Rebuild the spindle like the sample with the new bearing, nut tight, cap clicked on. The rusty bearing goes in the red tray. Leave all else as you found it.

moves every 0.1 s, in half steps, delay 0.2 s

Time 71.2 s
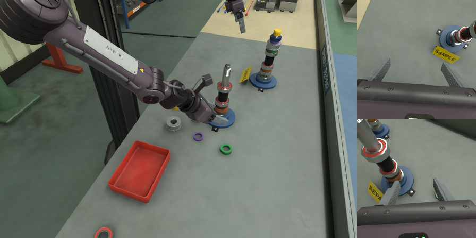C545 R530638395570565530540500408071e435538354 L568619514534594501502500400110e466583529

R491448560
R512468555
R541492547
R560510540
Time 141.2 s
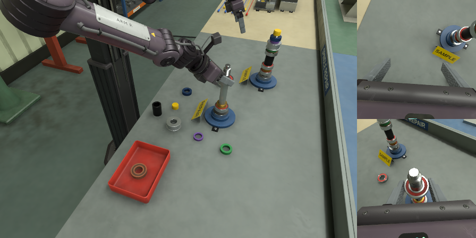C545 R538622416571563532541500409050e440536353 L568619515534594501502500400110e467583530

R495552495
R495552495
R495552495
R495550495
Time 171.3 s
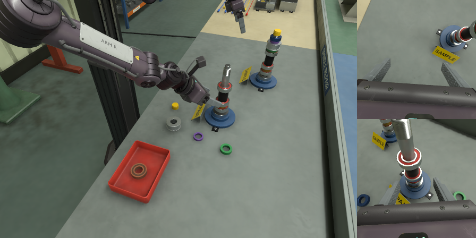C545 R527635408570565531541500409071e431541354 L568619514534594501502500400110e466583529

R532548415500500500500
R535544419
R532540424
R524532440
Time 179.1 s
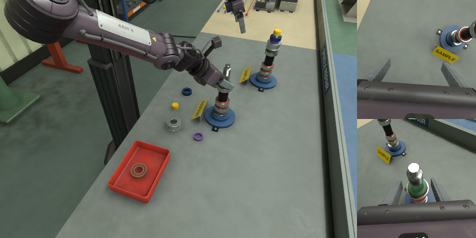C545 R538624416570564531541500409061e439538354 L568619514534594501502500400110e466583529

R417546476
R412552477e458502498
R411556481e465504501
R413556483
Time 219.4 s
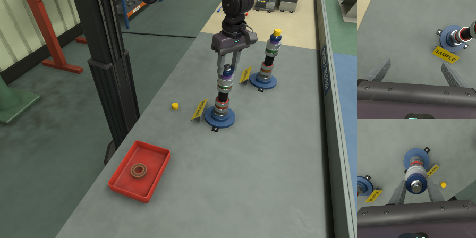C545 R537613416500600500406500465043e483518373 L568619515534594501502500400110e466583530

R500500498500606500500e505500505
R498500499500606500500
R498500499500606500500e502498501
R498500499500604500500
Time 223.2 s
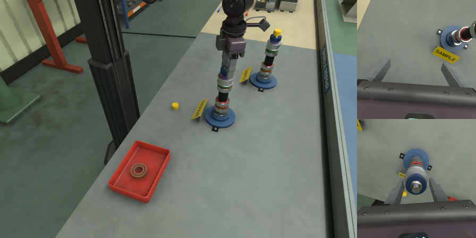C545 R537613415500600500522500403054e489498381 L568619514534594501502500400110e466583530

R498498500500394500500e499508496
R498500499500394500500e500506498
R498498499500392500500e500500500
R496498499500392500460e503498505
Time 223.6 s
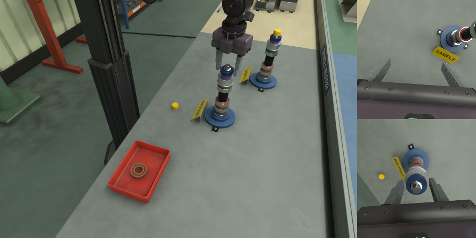C545 R537613416500600500587500450054e489498381 L568619515534594501502500400110e466583529

R498498500500394500460
R498500500500400502460
R496498501500438500460
R498498500500480500490
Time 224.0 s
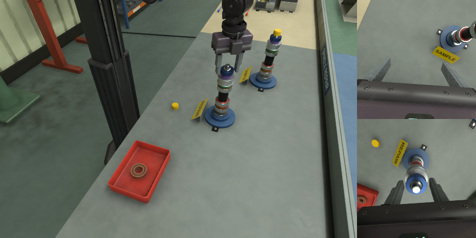C545 R537613415500600500596500529049e489496382 L568619514534594501502500400110e466583529

R498498500500498500490
R498498500500500500490
hold
hold
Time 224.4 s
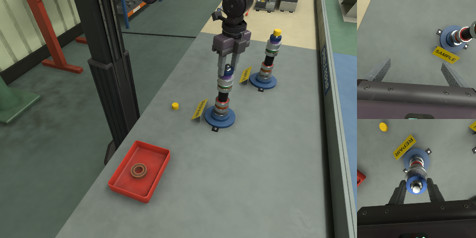C545 R537613415500600500584500555043e490494384 L568619514534594501502500400110e466583529

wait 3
R498498500500546500500
R498498500500592500500
R498498500500606500500
R498498500500608500500
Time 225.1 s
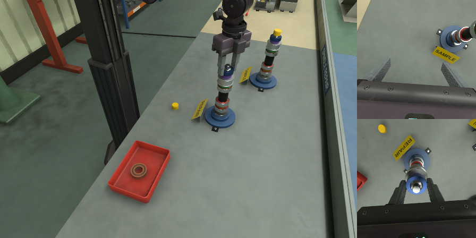C545 R537613415500600500591500543043e490495383 L568619515534594501502500400110e466583529

R498498500500608500500
R498498500500608498500
R498498500500608498500
R498498500500606500500
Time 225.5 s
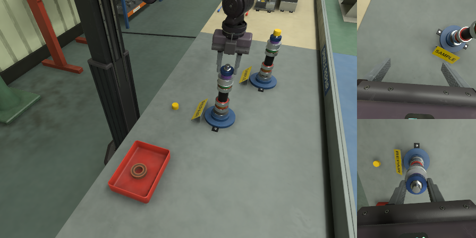C545 R537613415500600500593500463043e487502378 L568619514534594501502500400110e466583529

R500498500500606498500
R500498500500608498500
R500498500500608498500
R500498500500606498500
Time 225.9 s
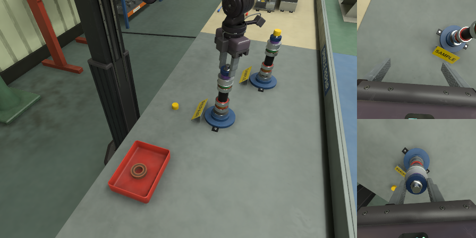C545 R537613415500600500536500407043e485510375 L568619514534594501502500400110e466583529

R500498500500606500500e498522499
R500498500500608500500
R500498500498608499500e498518500
R500498500498608500500e500504502
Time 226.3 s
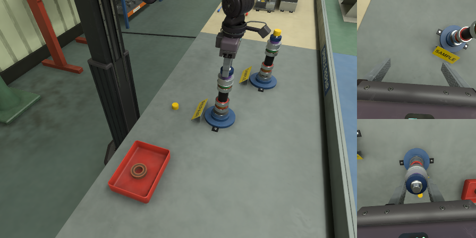C545 R537613415500600501456500410043e484516373 L568619514534594501502500400110e466583529

R500498500500606500500e503502503
R500498500500606500500e505498505
R498498500500606500500e505500505
R498498500500606500500e505498505
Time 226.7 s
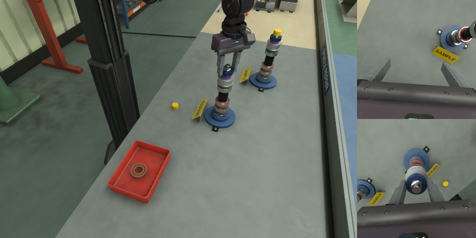C545 R537613416500600500404500471043e483518373 L568619515534594501502500400110e466583530

R498498500500608500500e505500505
R498498500500608500500e505498505
R498498500500606500500e505502505
R498498500500606500500e505500505
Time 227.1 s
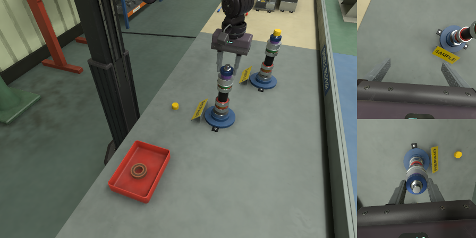C545 R537613415500600500413500550043e483518373 L568619514534594501502500400110e466583529

R498498500500608500500e503504503
R498498500500608500511e505500505
R498498500500606500500
R498498500500600500500
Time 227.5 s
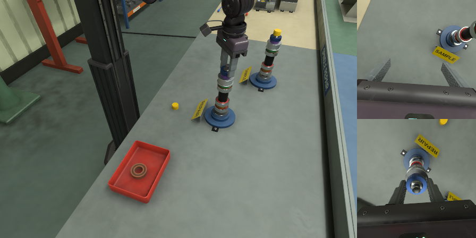C545 R537614415500600500478500598043e483518373 L568619514534594501502500400110e466583529

R498498500500562500500e500508502
hold
R496498501500502500500
hold
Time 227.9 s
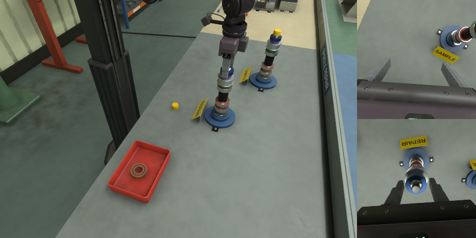C545 R537614415500600500544500590054e483521373 L568619514534594501502500400110e466583530

hold
hold
R498500499
R498500499500492500500
R498500500500454500500
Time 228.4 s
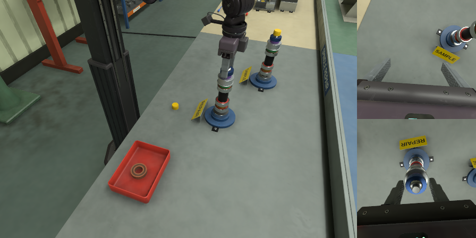C545 R537613416500600500545500590054e483520373 L568619515534594501502500400110e466583530

R498498500500414500500
R498498500500396500500
R496498501500394500500e510472508
R496498501500394500500
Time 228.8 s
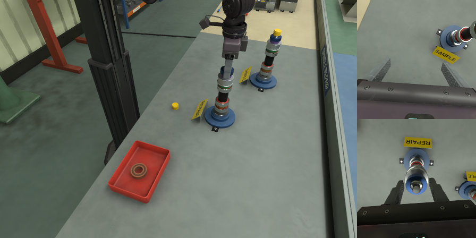C545 R537614415500600500512500599054e483519373 L568619514534594501502500400110e466583530

R498498500500392500500
R498498499500392500500e511470510
R498498499502394500500
R498498500502394500500
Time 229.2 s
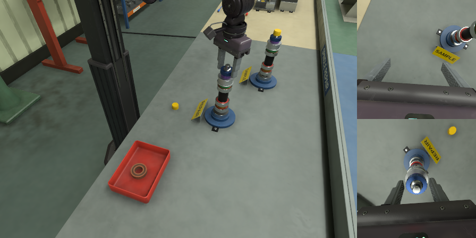C545 R537614416500600500435500576054e485513374 L568619515534594501502500400110e466583529

R496498501500394500500e510470514
R498498500500394498500
R498498500500392500500
R496498501500392500500e512466522
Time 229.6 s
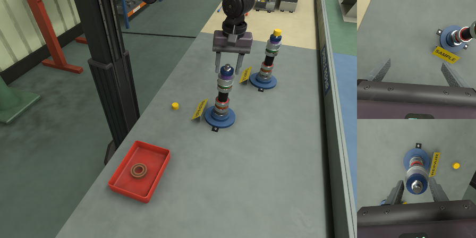C545 R537614415500600500400500505054e487506376 L568619514534594501502500400110e466583529

R496500499500394500500
R498498499500394500500e504486509
R498498499500394500500e500500500
R498498499500392500500e500496502
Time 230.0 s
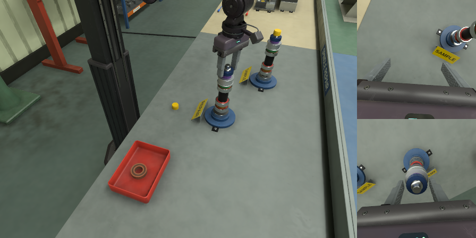C545 R537614416500600500428500430054e489498381 L568619515534594501502500400110e466583529

R498500499500392500500e500500500
R498498500502394500500e500504498
R498498500500394500500e500502498
R498498500500392500500e503502503
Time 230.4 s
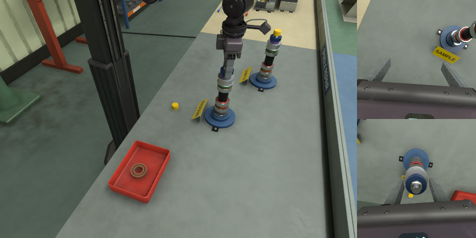C545 R537614415500600500503500400054e489498381 L568619514534594501502500400110e466583530

R496500501500392500500e503504503
R496500501500394500500e500500500
R498498500500394500500e500498500
R498498499500394500500e500504498
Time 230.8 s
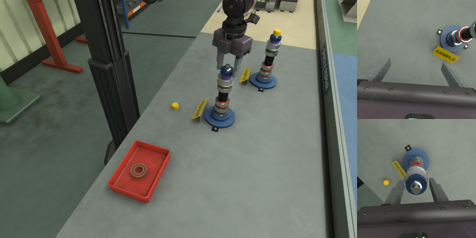C545 R537614415500600500575500434054e489498381 L568619515534594501502500400110e466583529

R498498499500392500460
R498500499500392500460
R498498500500400500460
R496498501500440500500
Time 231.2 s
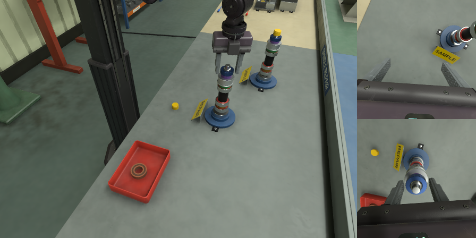C545 R537614415500600500600500509054e489497381 L568619515534594501502500400110e466583530

R498498500500480500460
R498498500500496500490
R498498500500500500490
R498498500500502500490
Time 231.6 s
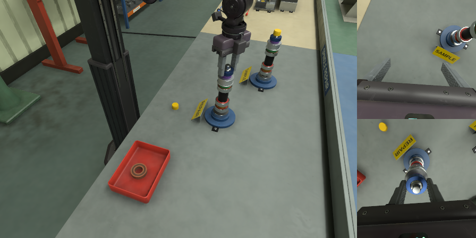C545 R537614415500600500584500554042e490493384 L568619515534594501502500400110e466583530

hold
R498498500500500500500
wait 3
R498498500500546500500
R498498500500590500500
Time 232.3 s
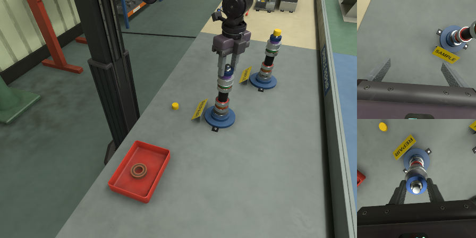C545 R537614415500600500584500554042e490493385 L568619514534594501502500400110e466583530

R498498500500606500500
R498498500500608500500
R498498500500608500500
R498498500500608500500
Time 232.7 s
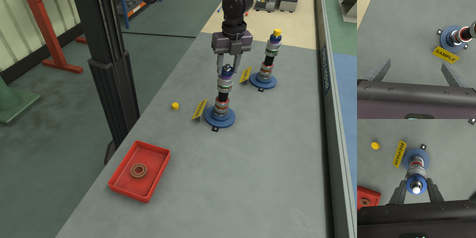C545 R537614415500600500600500503042e489498381 L568619514534594501502500400110e466583530

R498498500500608498500
R498498500500606498500
R500498500500606498500
R500498500500606498500
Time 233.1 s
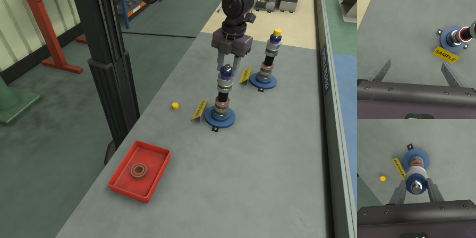C545 R537614415500600500570500429042e487506377 L568619514534594501502500400110e466583530

R500498500500608498500
R500498500500608498500
R500498500500606498500e495522497
R500498500500606500500 Le504500499
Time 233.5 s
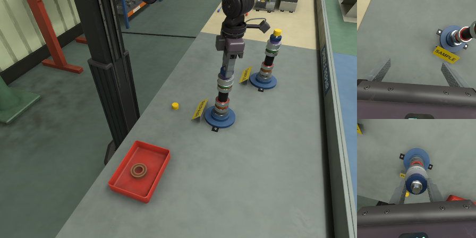C545 R537614415500600500496500400042e485513374 L568619515534594501502500400110e466583530

R500498500500606500500
R500498500498606500500e500508502
R500498500498606500500e500500502
R500498500498608500500e503496503
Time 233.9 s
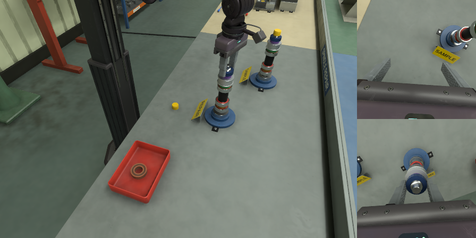C545 R537614415500600501425500434042e483519373 L568619515534594501502500400110e466583529

R500498500498608500500e500498502
R498498500498606500500e503496503
R498498500500606500500e505500505
R498498500500606500500e505500505
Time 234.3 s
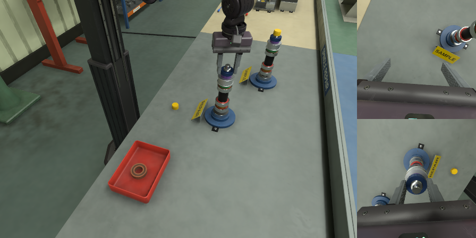C545 R537614416500600500401500511042e483519373 L568619514534594501502500400110e466583530

R498498500500606500500e503502503
R498498500500606500500e503502503
R498498500500606500500e503502503
R498498500500606500512e503504503
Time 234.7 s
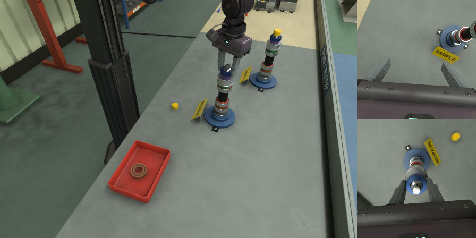C545 R537614415500600500440500580042e483519373 L568619514534594501502500400110e466583529

R498498500500608500500
R498498500500600500500e498514500
R498498500500562500500
hold
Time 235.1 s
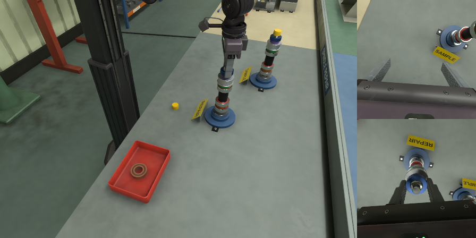C545 R537614415500600500517500599042e482521373 L568619514534594501502500400110e466583529

hold
hold
hold
hold
hold
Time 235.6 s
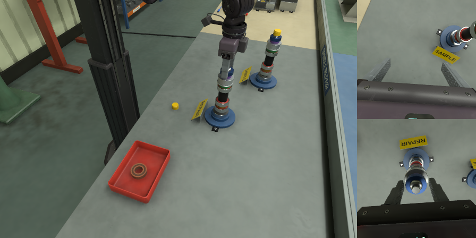C545 R537614415500600500543500590054e482521373 L568619515534594501502500400110e466583530

R498498500500454500500
R498498500500408500500
R496498501500394500500
R496500501500392500500e510474508
R498500499500392500500 Le504500499
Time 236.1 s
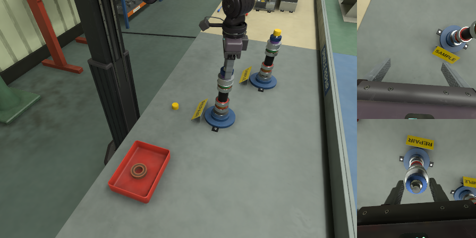C545 R537614415500600500500500600054e483519373 L568619515534594501502500400110e466583530

R498498499500392500500
R496498501500392500500e511470510
R498498500500392500500
R498498499500390500500
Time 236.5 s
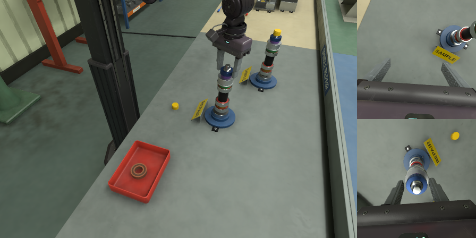C545 R537614415500600500426500567054e484514374 L568619514534594501502500400110e466583529

R496498501500390500500e509470512
R496498501500392500500
R498498499500392500500
R498498499500392500500e511470520
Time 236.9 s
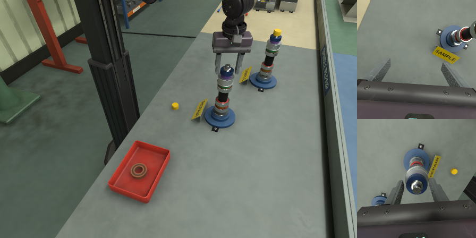C545 R537614416500600500400500490054e486507376 L568619514534594501502500400110e466583529

R498498500500394500500
R496498501500392500500
R496500499502392500500e505486511
R498500499502392500500e500500500
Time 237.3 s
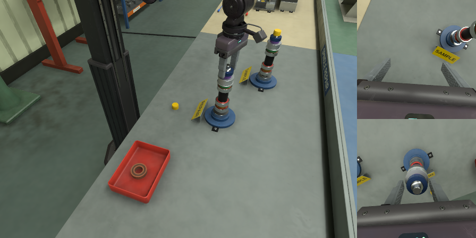C545 R537614415500600500440499420054e489500380 L568619515534594501502500400110e466583529

R498498499500392500500e499508496
R498498499500392500500e500504498
R498498500500392500500e500498500
R498498500500392500500e500502498
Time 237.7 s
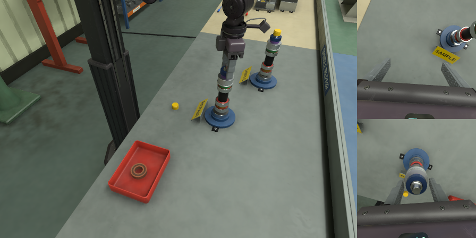C545 R537614415500600500519500402054e489498381 L568619515534594501502500400110e466583529

R496498501500392500460e500500500
R496500501500392500460e500496502
R498500500500398500460e500502498
R498498499500438500500
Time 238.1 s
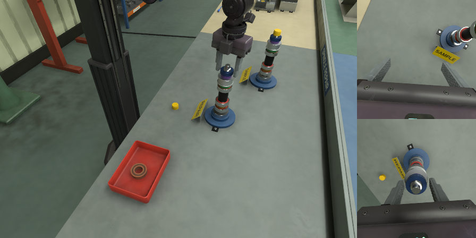C545 R537614415500600500585500447054e489498381 L568619515534594501502500400110e466583529

R498498499500480500500
R498498500500496500460
R498498500500500500490
R498498500500500500490
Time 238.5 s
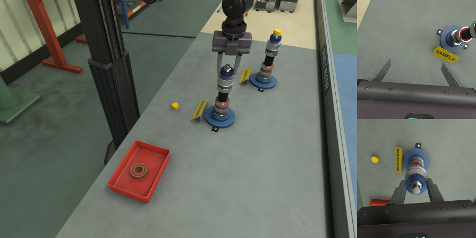C545 R537614415500600500599500483042e489498381 L568619515534594501502500400110e466583529

R498498500500500500490
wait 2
R498498500500548500500
R498500500500594500500
R498500500500608500500
R498500500500608498500
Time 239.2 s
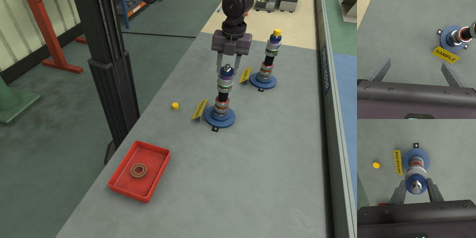C545 R537614415500600500591500460042e489499380 L568619515534594501502500400110e466583529

R498498500500610498500
R498498500500610500500
R498498500500608498500
R500498500500608498500
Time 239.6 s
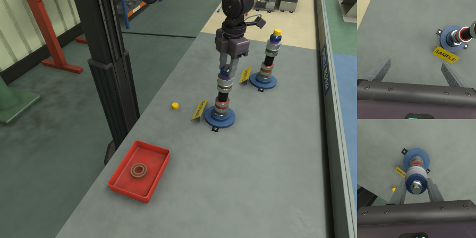C545 R537614415500600500532500405042e486507376 L568619514534594501502500400110e466583529

R500498500500610500500
R500498500500610500500
R500498500500608500500e495524497
R500498500500608500500
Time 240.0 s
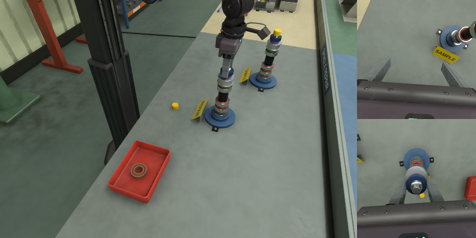C545 R537614415500600500451500413042e484515374 L568619515534594501502500400110e466583529

R500498500498608500500e501514504
R500498500498608500500e503504505
R498498500500610500500e502496501
R498498500500610500500e502498501
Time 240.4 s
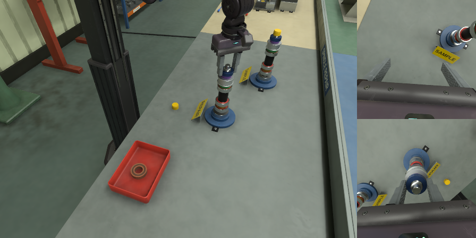C545 R537614415500600500403500477042e483519373 L568619514534594501502500400110e466583529

R498498500498608500500e503498503
R498498500500608500500e503500503
R498498500500610500500e503500503
R498498500500610500500e503502503
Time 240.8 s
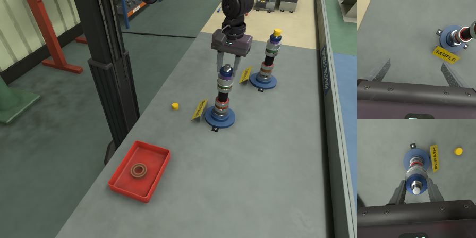C545 R537614415500600500417500556042e483519373 L568619514534594501502500400110e466583530

R498498500500482500490e503502503
R496498501500434500490
R496498499500470498490
hold
